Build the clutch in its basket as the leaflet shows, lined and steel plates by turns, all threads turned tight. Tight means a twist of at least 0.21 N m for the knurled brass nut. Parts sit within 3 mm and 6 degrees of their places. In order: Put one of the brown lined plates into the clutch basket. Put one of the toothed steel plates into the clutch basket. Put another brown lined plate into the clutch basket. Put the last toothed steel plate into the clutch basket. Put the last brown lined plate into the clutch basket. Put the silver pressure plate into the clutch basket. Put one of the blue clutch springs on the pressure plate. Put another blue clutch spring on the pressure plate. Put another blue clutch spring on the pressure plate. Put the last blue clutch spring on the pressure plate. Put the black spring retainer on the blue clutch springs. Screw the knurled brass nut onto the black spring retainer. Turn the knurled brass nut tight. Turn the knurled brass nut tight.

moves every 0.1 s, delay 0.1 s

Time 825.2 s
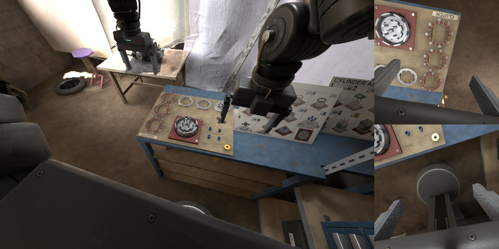C552 R540570309500600500596500471110e583470267 L455565376500600500404500529110e415489327 E517551

hold
R500497500 L500497500
R500490500e500491500 L500490500e500491500
R500481500e500482500 L500481500e500482500
R500474499e500475499 L500473499e500475499
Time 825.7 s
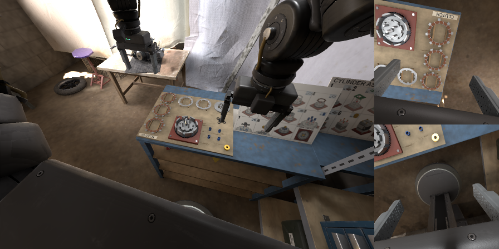C552 R540569309500600500596500471110e583470266 L455564376500600500404500529110e416489326 E517551

R500472499e500475498 L500472499e501474499
R500473499e500475498 L500473499e501475499
R500477500e500476500 L500477500e500476500
R500483500e500478504 L500483500e498479502
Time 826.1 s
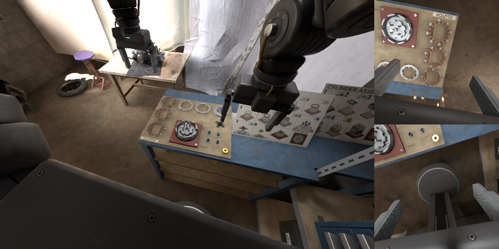C552 R540568309500600500596500471110e583470266 L455563375500600500404500529110e416489326 E517551

hold
hold
hold
hold
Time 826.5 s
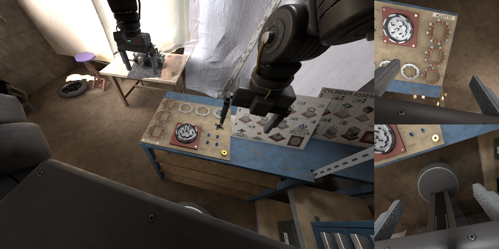C552 R540570309500600500596500471110e583470267 L455565375500600500404500529110e415489327 E517551

hold
R501499502500501500500
R504499512500507500500 L500499500
R508500526500514500500
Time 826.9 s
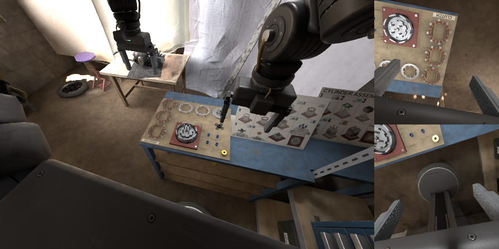C551 R541569309500600500595500470110e583470267 L455565375500600500404500529110e415489327 E517551

R511500539500519500500
R514501548500520500500
R515500553500519500500
R517500554500519500500
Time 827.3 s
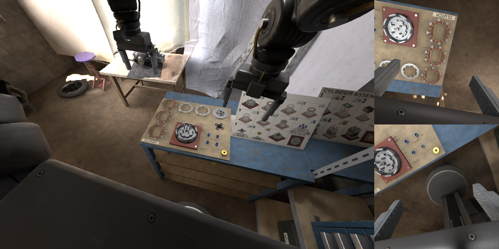C552 R545569324500600499585500448110e582473273 L455565375500600500404500529110e415489326 E517551

R517500555501520500500
R516500554501520500500
R515500551501520499500
R513500546500519499500
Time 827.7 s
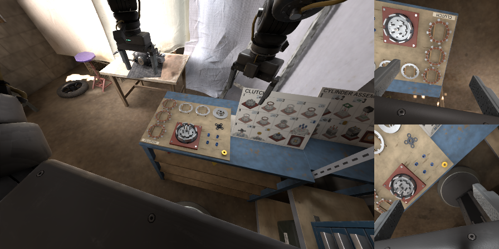C552 R551569345499600500569500427110e578481283 L455565375500600500404500529110e415489327 E517551

R511500536501519500500
R507499526501518500500
R505499514501512500500
hold
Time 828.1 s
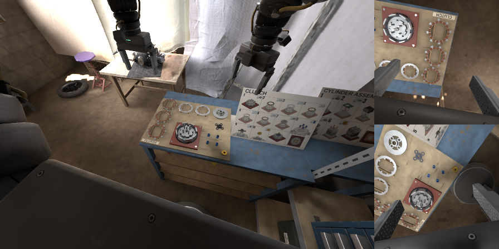C552 R555569358500600500549500413110e572488291 L455565375500600500404500529110e415488326 E517551

hold
hold
hold
B500500497
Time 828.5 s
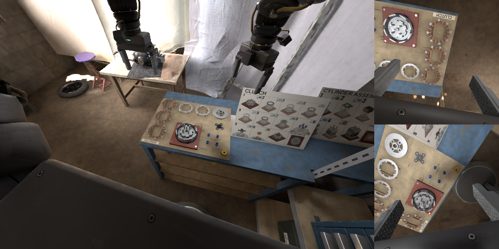C552 R556569359500600500547500412110e571489293 L455565376500600500404500529110e415489327 E517551

B500500488
B500500475
R502500500500501500500 L503500500 B500500462
B500500451
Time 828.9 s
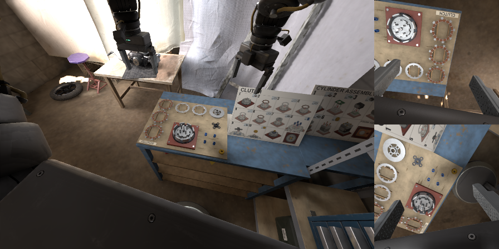C552 R556569359500600500547500412110e571489294 L455565375500600500404500529110e415489325 E517551

R503500499 L504499500 B499500441
R502500499 B499500432
B500500428
L501499499 B500500423
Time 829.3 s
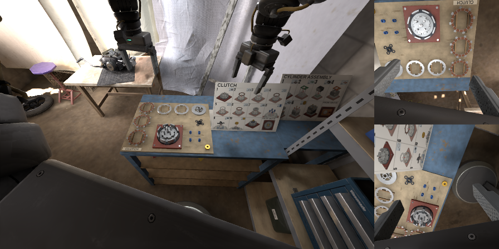C552 R556569359500600500546500411110e569489294 L456565376500600500404500529110e413489324 E517551

R501500499 B500500421
B499500422
B499500426
R500499499 B500500432
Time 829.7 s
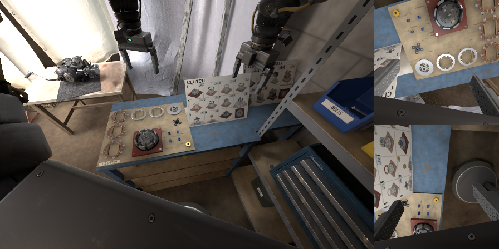C552 R556570359500600500546500411110e569489294 L456565376500600500404500529110e413489324 E517551

B500500439
L498500499 B500500448
R498500501 B500500460
L498500500 B500500472
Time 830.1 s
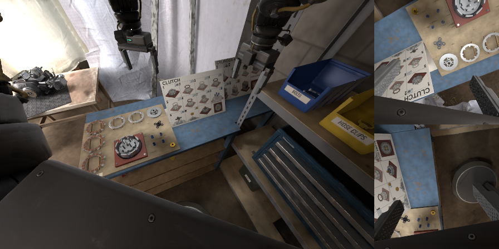C552 R556569359500600500546500411110e570489294 L456565376500600500404500529110e414489325 E517551

L498500500 B500500485
R497500500 L496500499 B502500499
B508500516
B516500534
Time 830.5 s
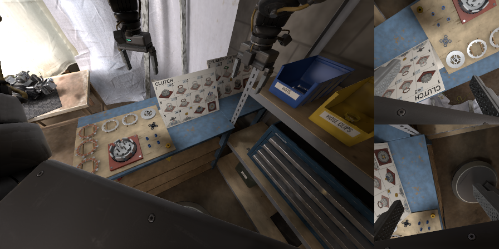C551 R556569359500600500546500411110e571489292 L455564376500600500404500529110e416489327 E517551

R498501503 B525501550
R498501504 L498502504 B531502562
R498501504499499500500 B534502568
L497501501 B535502569
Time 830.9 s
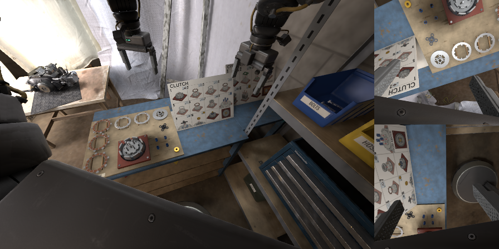C552 R555569359500600500547500412110e572489289 L455565375500600500404500529110e417489327 E517551

B533502565
B529502557
R500499497 B523501544
L502499498 B514501527
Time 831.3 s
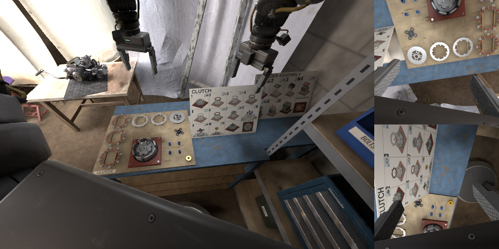C552 R555569359500600499547500412110e572489290 L455565375500600500404500529110e417489326 E517551

R502499497
R504498495501501500500 L504497496
R503498495 L503497496
hold
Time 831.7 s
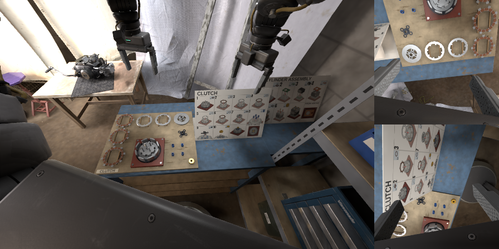C552 R556569359500600500547500412110e571489293 L455565375500600500404500529110e415489327 E517551

hold
hold
hold
hold
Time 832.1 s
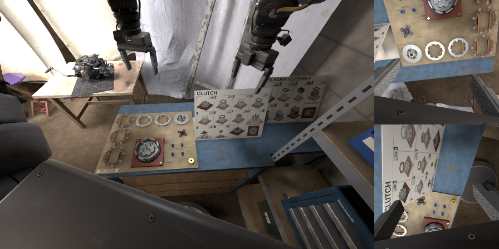C552 R556570359500600500547500411110e571489292 L455565375500600500404500529110e416489326 E517551

hold
hold
hold
hold
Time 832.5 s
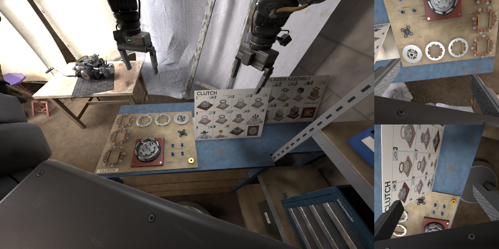C551 R555569359500600500547500411110e571489293 L455565376500600500404500529110e415489327 E517551

E507501
E521502
E531503
E528502
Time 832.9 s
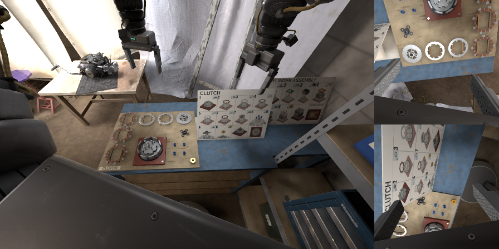C552 R561569356500600500543500410110e574489289 L461565377500600500406500533110e420489330 E519552

hold
hold
hold
hold
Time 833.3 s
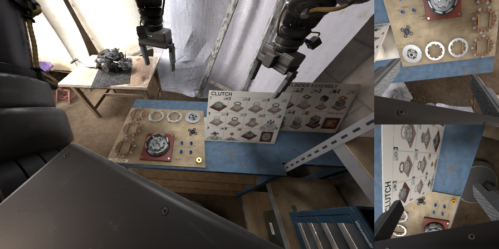C552 R570569351500600500535500406110e578489283 L473565380500600500409500541110e427488336 E524552

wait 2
L493509495500507500460
L484519490500515500460
L475531484500520500460
L469537481500520500500
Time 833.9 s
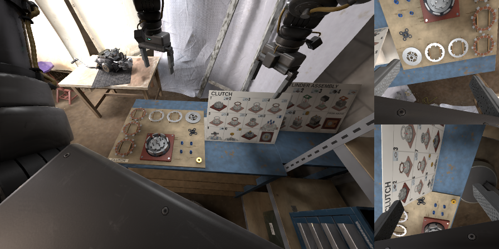C552 R570569351500600500535500406110e577489284 L470568378500600500413500549109e423490337 E524552

L465543478500520500460
L463545477500520500473e454530502
L463546476500520500500
L463546477500520500500
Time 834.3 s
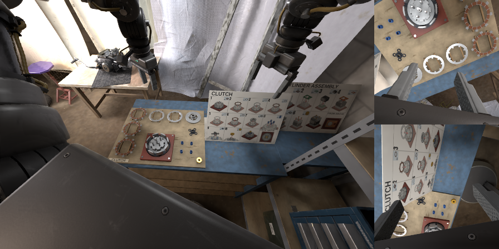C552 R571569351500600500535500406110e578489284 L460581372500600500427500568059e408498337 E524552

L463546477499520500500e457540497
L463546476499519500500e459543495
L462546476500519500500
L463546476500520500500
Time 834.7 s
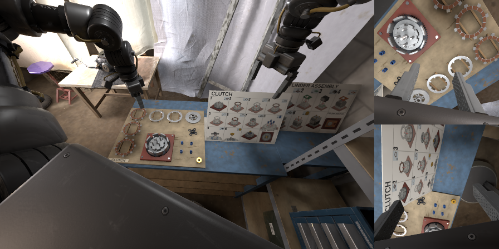C552 R570569351500600500535500406110e578489284 L443601362500600500450500587053e391513336 E524552

L462546476500520500500e461546484
L463546476500520500500e463550481
L462546476500520501500e464551477
L463547477500520501500e466549473
